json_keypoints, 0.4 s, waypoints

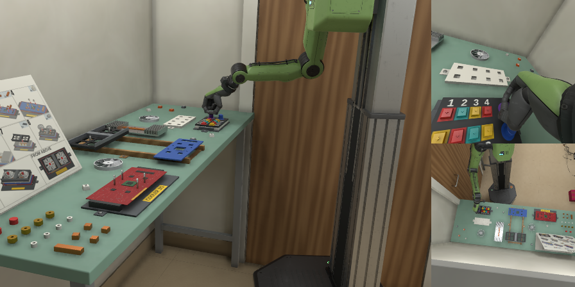R 444 -350 31, 15 13 -98, 71 -70 2, 0, tips 17 40 103, 20 51 105, 7 44 71, -10 41 63. Base. Camera 420 1507 454, 0 -96 -28, -100 -1 3
{"arm": {"points": [425.7, -365.3, 148.2, 436.9, -343.0, 30.4, 451.1, -357.0, 30.8], "thumb": [16.9, 40.2, 103.2], "index": [19.6, 51.1, 104.7], "middle": [6.6, 43.9, 71.2], "ring": [-10.4, 40.7, 63.1]}, "base": [0.0, 0.0, 0.000]}

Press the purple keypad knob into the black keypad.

{"arm": {"points": [423.3, -371.1, 158.5, 432.0, -348.0, 40.6, 446.1, -362.1, 40.6], "thumb": [18.0, 41.4, 104.1], "index": [19.5, 50.0, 105.4], "middle": [6.5, 43.9, 70.1], "ring": [-9.4, 40.7, 61.2]}, "base": [0.1, 0.0, 0.001]}
